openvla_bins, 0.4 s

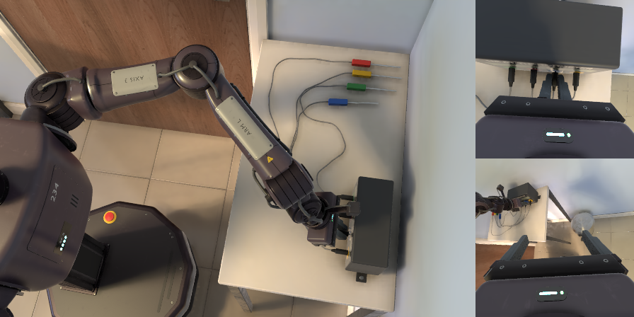R -124 384 836, 68 0 74, -1 100 0, 110. L 239 169 1176, 54 39 74, -18 92 -35, 12. Base. Camera 1220, -7 -37 -93

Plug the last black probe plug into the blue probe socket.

127 128 128 128 128 128 255 135 129 127 128 128 128 0 128 128 128
